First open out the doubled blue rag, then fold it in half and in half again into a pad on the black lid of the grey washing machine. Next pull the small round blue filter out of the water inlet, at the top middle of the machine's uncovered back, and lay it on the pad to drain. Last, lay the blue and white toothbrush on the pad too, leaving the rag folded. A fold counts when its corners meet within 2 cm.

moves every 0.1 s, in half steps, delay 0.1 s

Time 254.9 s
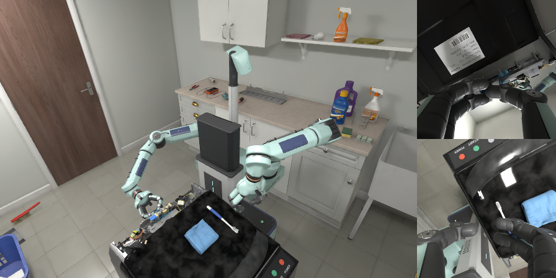C532 R531690421489599511405492471031t500472659i515526660m485525660e616626458 L421739457572500430564459565000t500509658i515495660m485495660e405700578

L498500498473500526500
L498500498471500525500
L498500498471500525500
L498500498473500526500
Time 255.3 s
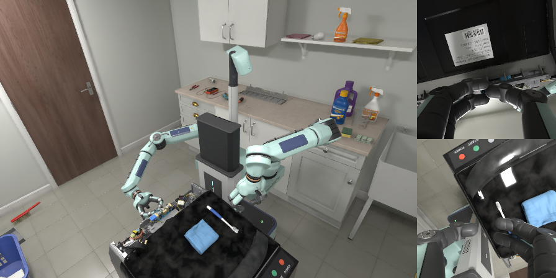C532 R531690421489599511405492471031t500472659i515526660m485525660e616626458 L420739456572499430569487571000t500509658i515495660m485495660e406703578

L498498498473502528500
L498498498471502527500
L498498498471500525500
L498500498473500526500
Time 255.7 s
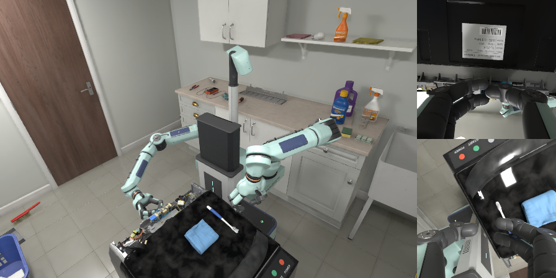C532 R531690421489599511405492471031t500472659i515526660m485525660e616626458 L420739456572499430569516571000t500509658i515495660m485495659e406706579

L498498498473500526500e501498494
L498498500471500527500
L498498498471500527500
L498500498473500526500
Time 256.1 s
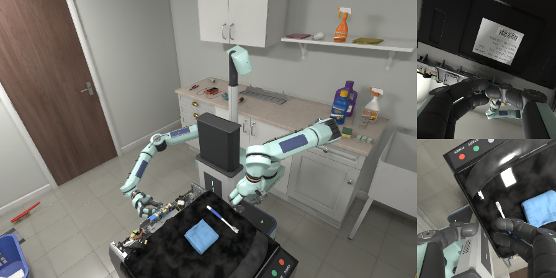C532 R531691421489599511405492471031t500472659i515526660m485525660e616626458 L420738456572499431563543564000t500509658i515495660m485495659e406707578

L498496498473500526500
L498496500471500525500e501504496
L500498500471500525500
L500498498473500528500
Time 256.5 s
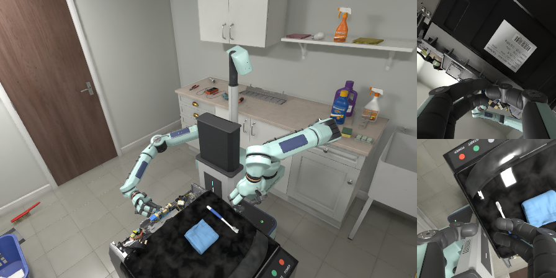C532 R531691421489599511405492471031t500472659i515526660m485525660e616626458 L419738455572498431552567553000t500509658i515495660m485495659e406709578

L500498500473500528500
L498496500476500522500
hold
L498500502500500498500
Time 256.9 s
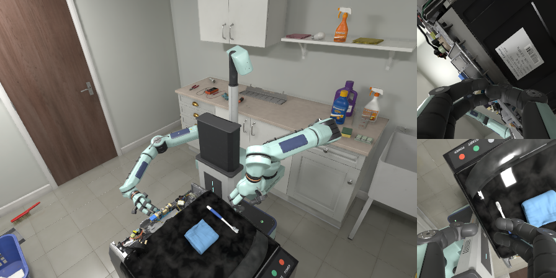C532 R531690421489599511405492471031t500472659i515526660m485525660e616626458 L419737455573498431539583539000t500509658i515495660m485495659e406710578

L497502506510500490500
L497502506517500485500
L497502506522500479500
L497502504524500478500
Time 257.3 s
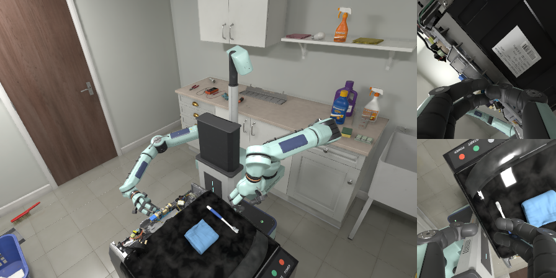C532 R531690421489599511405492471031t500472659i515526660m485525660e616626458 L418738456573498431546576546000t500509658i515495660m485495659e406710579

L497500504515500486500
L500500502505500495500
L500500500
hold
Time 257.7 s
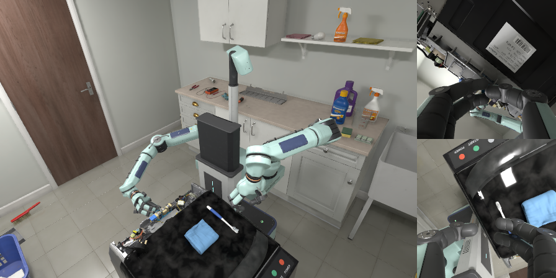C532 R531690421489599511405492471031t500472659i515526660m485525660e616626458 L418738456572498431552567552000t500509658i515495660m485495659e406709579

hold
L502500500507500495500t500501500i500499500m500499500
L502500502517500487500t500505500i500494500m500494500e497486495
L502500502522500479500t500509501i500489500m500490500
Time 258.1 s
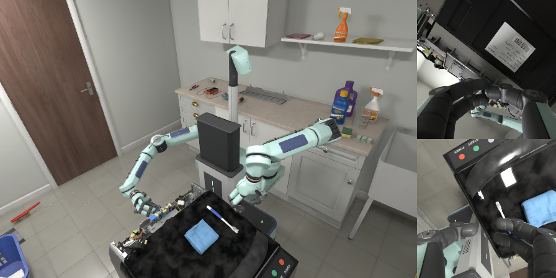C532 R531691421489599511405492471031t500472659i515526660m485525660e616626458 L418738456572499431554564555000t500510658i515494660m485494660e406709579

L502500502524500478500t500508501i500489501m500489501
L502498502524500476500
L502498502524500476500
L502500502524500478500t500501500i500499500m500499500
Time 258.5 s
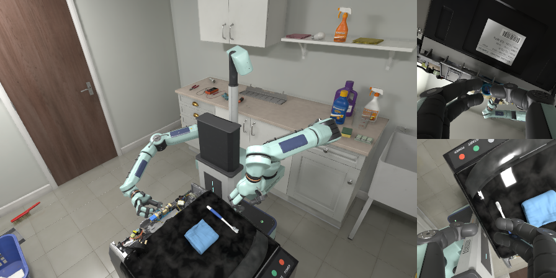C532 R531690421489599511405492471031t500472659i515526660m485525660e616626458 L418738457572498431563543564012t500518659i515483660m485483660e406706579

L502498502524500478500
L502498502524500478500
L502498502524500478500
L501498504524500478500
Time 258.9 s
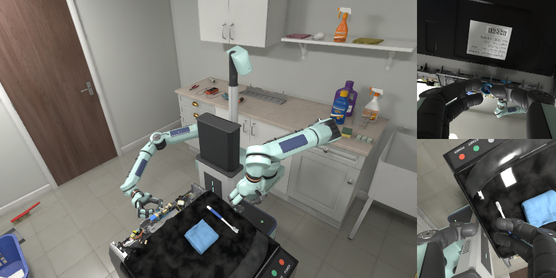C532 R531690421489599511405492471031t500472659i515526660m485525660e616626458 L419738457572499430568520570013t500519659i515483660m485483660e405704579

L501498504522500477500e500482500
L502500502517500483500
hold
hold
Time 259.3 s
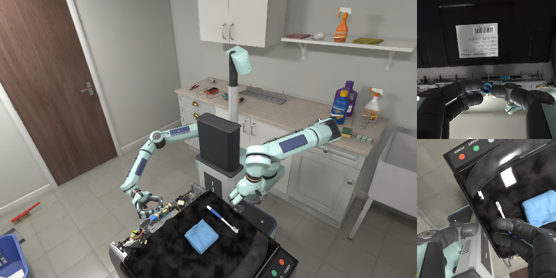C532 R531691421489599511405492471031t500472659i515526660m485525660e616626458 L419737458572499430570500572013t500519659i515483660m485483660e405701579

L498500502500500500500
L490498510505502505500t500504500i500497500m500497500
L480496521510506510500t500507500i500493500m500493500
L474492532517512517500t500510501i500490500m500490500e491440553
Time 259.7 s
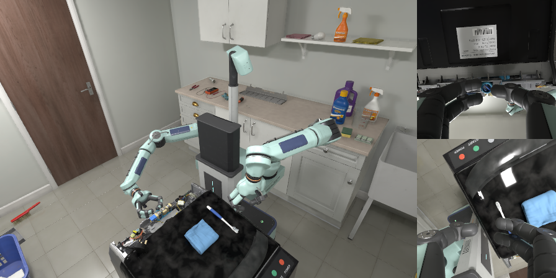C532 R531691421489599511405492471031t500472659i515526660m485525660e616626458 L418737459571501430570500571015t500519659i515482660m485482660e405700580

L475488538526516525500t500511502i500489500m500489500e492420568
L479482539531518532500t500511500i500488500m500488500e500400571
L485480538533518534500t500508500i500491501m500491501e510390561
L488480536535518534500t500505500e520384546
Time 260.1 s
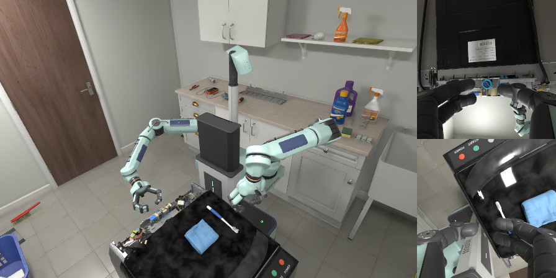C532 R531690421489599511405492471031t500472659i515526660m485525660e616626458 L413735467559529425579501562043t500533660i515468660m485468660e404684593

L488480536535520532500e531380534
L490478535535520534500e541378521
L492480533535520534500e550378507
L493480531535520534500e561378490
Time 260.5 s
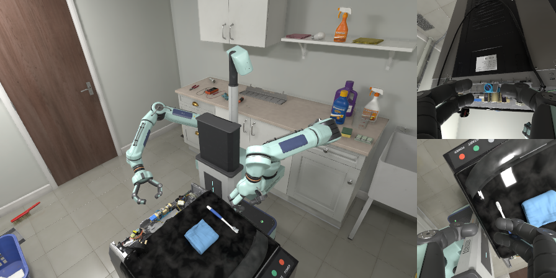C532 R531691421489599511405492471031t500472659i515526660m485525660e616626458 L410733474540556427585506552050t500537660i515465661m485465661e410660601

L491480531535518532500e567384479
L493482527528514527500e559410478
L495486519521512520500e544438481
L496496510512506510500
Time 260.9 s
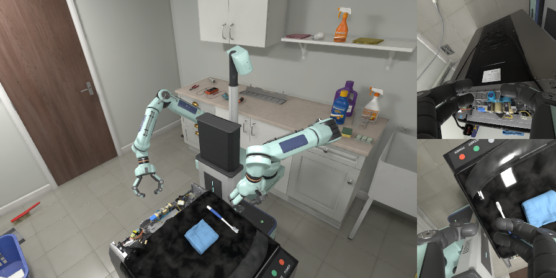C532 R531691421489599511405492471031t500472659i515526660m485525660e616626458 L407729481514579440589516542050t500537660i515465661m485465661e422637599

L498498502505502505500
hold
hold
L502500500
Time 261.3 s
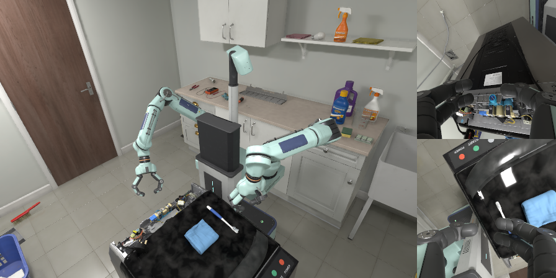C532 R531690421489599511405492471031t500472659i515526660m485525660e616626458 L407728482510581442589518541050t500537660i515465661m485465661e425633597

hold
Lt500500501
Lt500506507i500493507m500493507
Lt500523516i500476516m500476516
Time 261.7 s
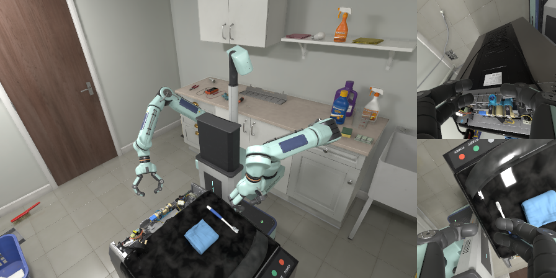C532 R531690421489599511405492471031t500472659i515526660m485525660e616626458 L407728482510581443589518541050t500537661i515464661m485464661e425633597

Lt500538517i500464517m500464517
Lt500541510i500460510m500460510
hold
Lt500516498
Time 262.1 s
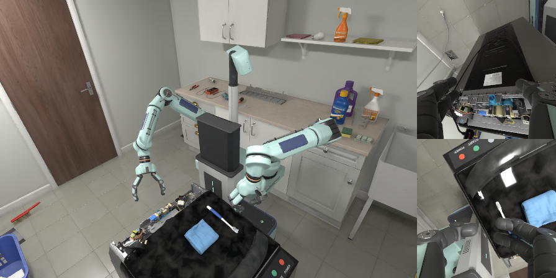C532 R531690421489599511405492471031t500472659i515526660m485525660e616626458 L407729482510581443589518541135t500580679i515422680m485422680e425633597

Lt500509498i500491499m500491499
Li500494499m500494499
hold
L500498500
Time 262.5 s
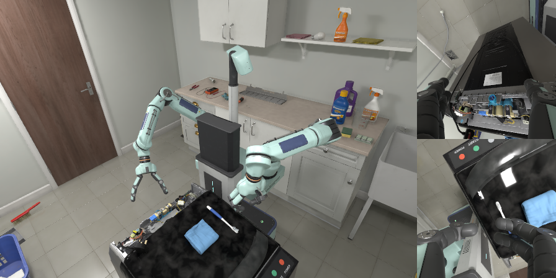C532 R531690421489599511405492471031t500472659i515526660m485525660e616626458 L407729482510581443589518541152t500592677i515410679m485410679e425633597

R500502500e502496498 L500492500e500494500
Re503490494 L500484500e500484500
Re506486491 L500476500e500476500
Re508482491 L500472500e500470500
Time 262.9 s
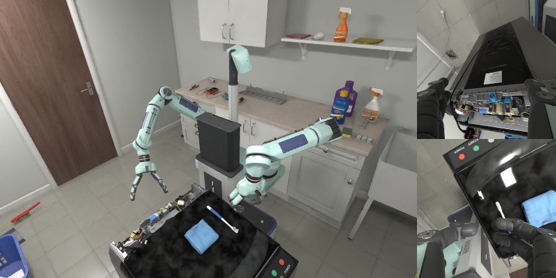C532 R531691421489599511405492471031t500472659i515526660m485525660e616625458 L407726482510581442589518541152t500592677i515410678m485410679e425631597

Re508478489 L500466500e500466500
Re508478487 L500462500e500462500
Re508478487 L500460500e500460500
Re508476487 L500460500e500460500
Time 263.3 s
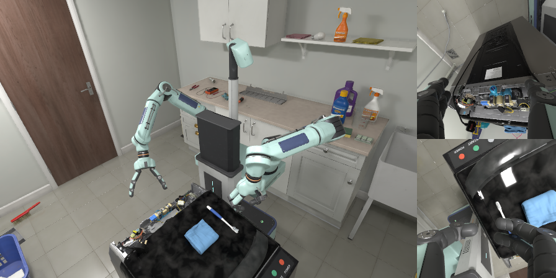C532 R531691421489599511405492471031t500472659i515526660m485525660e618621455 L407718482510581443589518541152t500592677i515410678m485410679e425624597

Re506478487 L500462500e498462500
Re506482489 L500468500e498466500
R500498500e505484493 L500474500e500472500
Re503488494 L500478502e500478500
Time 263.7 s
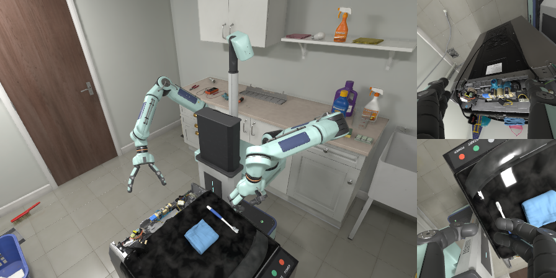C532 R531691421489599511405492471031t500472659i515526660m485525660e619617452 L407711481510581443589518541152t500592677i515410678m485410679e425616597

L500484502e500486500
hold
hold
hold
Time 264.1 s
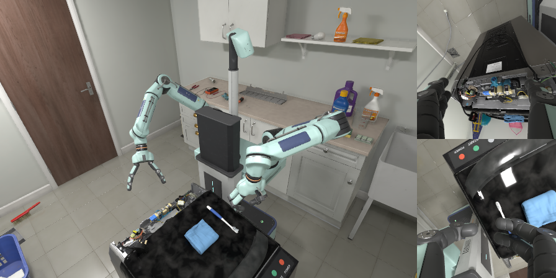C532 R531691421489599511405492471031t500472659i515526660m485525660e619615451 L407709482510581443589518541152t500592677i515410678m485410679e425613597

hold
L502500500e488514510
Le481524517
Le481526517
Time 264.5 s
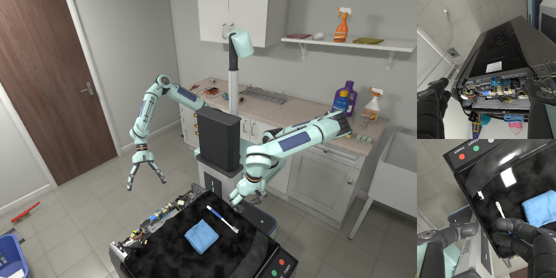C532 R531691421489599511405492471031t500472659i515526660m485525660e619615451 L407709482510581443589518541152t500592677i515410678m485410679e424614598

Le483524515
Le483526515
Le481528515
Le481528515
